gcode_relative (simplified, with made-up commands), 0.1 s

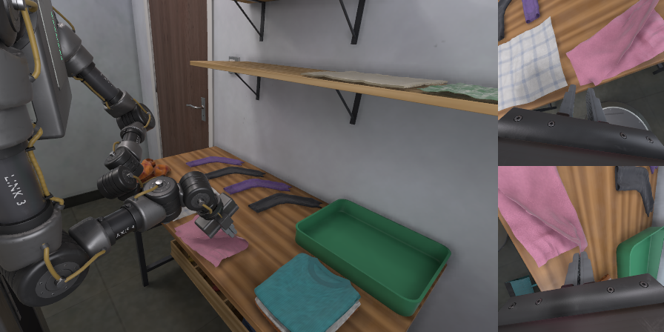R 467 -109 89, 52 11 -84, 83 18 54, 2. L 321 77 68, 59 14 -80, -30 -88 -37, 21. Base. Camera 183 -663 585, 47 78 -41, 87 -49 5

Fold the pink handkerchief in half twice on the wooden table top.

T1 G91 G1 X0.0 Y0.0 Z0.0 A0.0 B0.0 C0.0 S0.0
T2 G91 G1 X-2.4 Y-1.6 Z-0.7 A2.3 B-0.4 C-3.1 S23.6
